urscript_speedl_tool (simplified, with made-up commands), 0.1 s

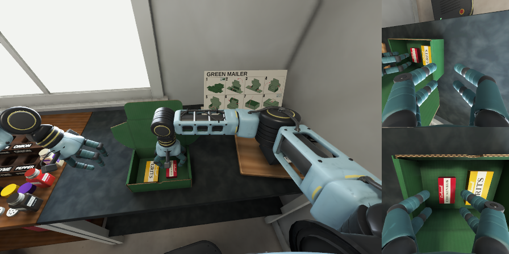R -78 526 302, 0 100 0, -100 0 -10, 54, tips 18 -35 131, 19 35 131, -19 35 131, -19 -35 131. L -321 451 260, 43 90 4, -90 43 -8, 30, tips 18 23 131, 19 -23 131, -19 -23 131, -19 23 131. Base. Head -15 47. Camera 612, 0 73 68, 100 0 0

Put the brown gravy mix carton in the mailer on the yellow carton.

right: speedl(in_tool([0.024, -0.176, -0.031, 0.00, -0.02, 0.92]), a=5)
right: rq_move(131)
right: set_thumb([0.000, 0.000, 0.000])
right: set_index([0.000, 0.000, 0.000])
right: set_middle([0.000, 0.000, 0.000])
right: set_ring([0.000, 0.000, 0.000])
left: speedl(in_tool([0.000, 0.000, 0.000, 0.00, 0.00, 0.00]), a=5)
left: rq_move(185)
left: set_thumb([0.000, 0.000, 0.000])
left: set_index([0.000, 0.000, 0.000])
left: set_middle([0.000, 0.000, 0.000])
left: set_ring([0.000, 0.000, 0.000])
set_base([0.000, 0.000, 0.00])
set_head([0.00, 0.00])
